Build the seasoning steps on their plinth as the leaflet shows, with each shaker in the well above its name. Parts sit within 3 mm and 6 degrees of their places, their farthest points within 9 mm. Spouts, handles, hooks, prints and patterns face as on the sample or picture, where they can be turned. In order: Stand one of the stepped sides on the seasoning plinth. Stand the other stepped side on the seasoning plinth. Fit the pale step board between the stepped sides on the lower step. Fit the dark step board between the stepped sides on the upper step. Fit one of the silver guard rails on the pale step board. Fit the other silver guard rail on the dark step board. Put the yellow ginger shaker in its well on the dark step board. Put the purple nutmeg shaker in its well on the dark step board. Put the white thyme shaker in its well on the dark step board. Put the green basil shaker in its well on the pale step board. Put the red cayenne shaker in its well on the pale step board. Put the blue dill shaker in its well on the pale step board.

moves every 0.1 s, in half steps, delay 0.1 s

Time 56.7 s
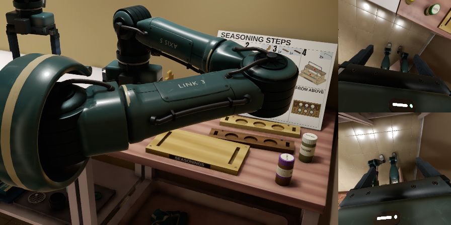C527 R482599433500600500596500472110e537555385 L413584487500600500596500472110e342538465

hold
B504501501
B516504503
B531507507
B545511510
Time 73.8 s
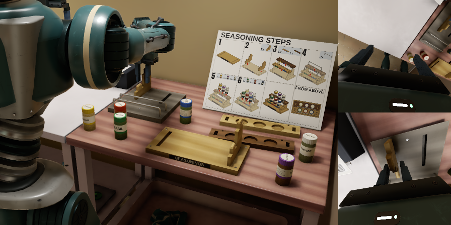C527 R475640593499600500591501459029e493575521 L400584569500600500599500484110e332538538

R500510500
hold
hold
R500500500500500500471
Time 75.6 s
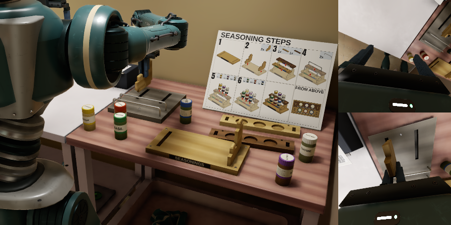C527 R477630585500600500591500459009e503571517 L400584569500600500599500484110e332538538

R529470395
R528484392
R529494390
R529502388
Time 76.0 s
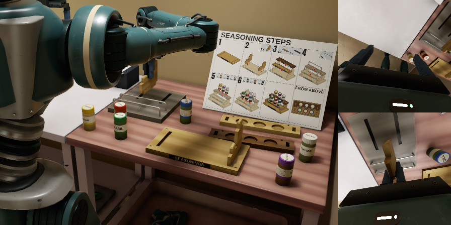C527 R483624563500600501591500459009e522568503 L400584569500600500599500484110e332538538

R529508388
R529514390
R529518390
R529522390
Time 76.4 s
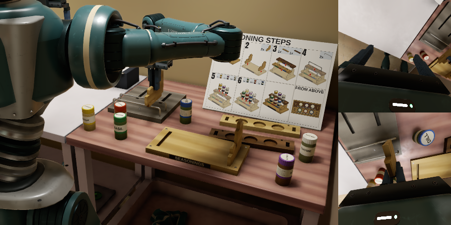C527 R489626540500600501591500459009e535568485 L400584569500600500599500484110e332538538

R529524390
R530526393
R527528398
R522528416
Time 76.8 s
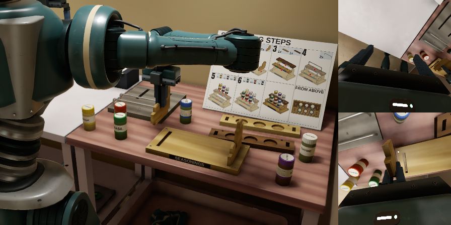C527 R495631518500600500591500459009e543567464 L400584569500600500599500484110e332538538

R516526439
R508518466
R504510486
R501504498
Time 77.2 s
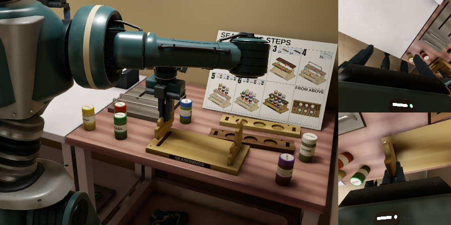C527 R497635507500600500591500459009e544566450 L400584569500600500599500484110e332538538

R502506501
hold
hold
hold
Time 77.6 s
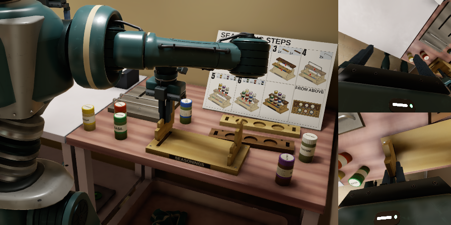C527 R498636507500600500591500459009e544566450 L400584569500600500599500484110e332538538

R499510497
R500522496
R500528496
R501528498
R501528498
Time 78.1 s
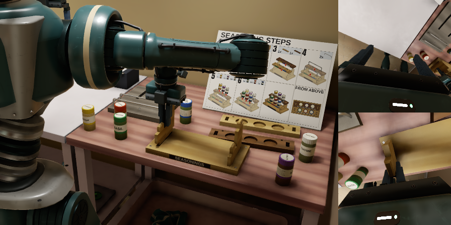C527 R498640506500600500591500459009e544567450 L400584569500600500599500484110e332538538

R502532496
R502542495
R505546493
R505542493
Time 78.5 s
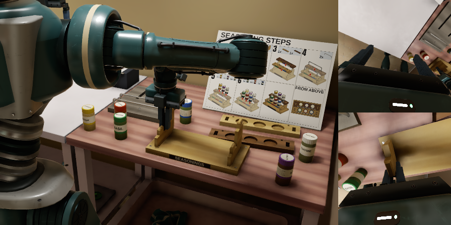C527 R497642506500600501591501459009e544567450 L400584569500600500599500484110e332538538

hold
hold
R502522496
R500508500498500499515
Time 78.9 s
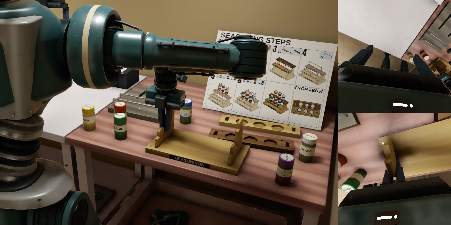C527 R497643506499600501591501459009e544567451 L400585569500600500599500484110e332538538

R500504500
R501496503
R499478502
R499464502
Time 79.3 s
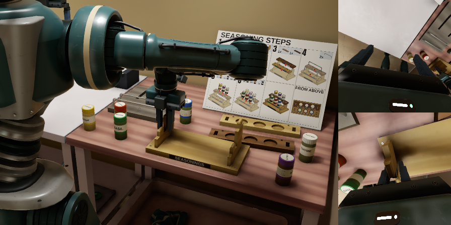C527 R498643506500600500591500459024e544568451 L400584569500600500599500484110e332538538

R502448501
R504436502500502500500
R508434506500512500500
R521440511497526501540
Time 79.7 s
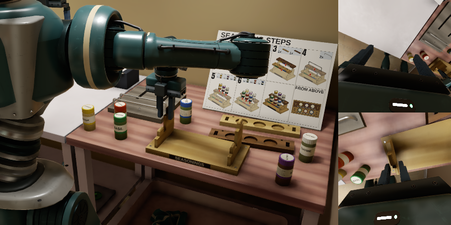C527 R498631506500600500591500458024e544565449 L400584569500600500599500484110e332538538

R552448521497540501540
R579456528498550499540
R597472534498554499540
R602490536500554500500
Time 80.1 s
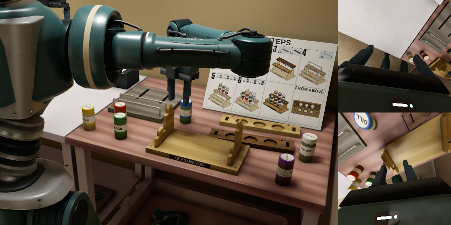C527 R510621511500600499574499433050e544563446 L400584569500600500599500484110e332538538

R607504536500552500500
R605516535499550497500
R603524534499548497500
R603530534499548497500
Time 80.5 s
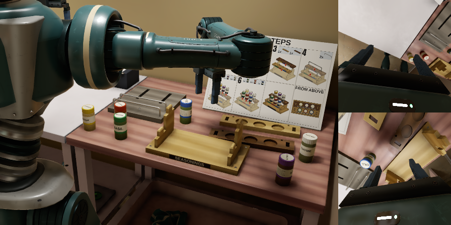C527 R532622519499600498544499410076e544563445 L400584569500600500599500484110e332538538

R603532534501548498500e502504531
R601536534501548498500e501504538
R599538533499546497500
R599542533499546497500
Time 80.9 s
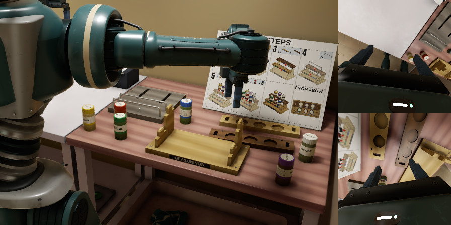C527 R553629525498600498511498401076e544564452 L400585569500600500599500484110e332538538

R597544532499546497500
R590546529502544496500
R573542523502536496500
R554534517499528497500
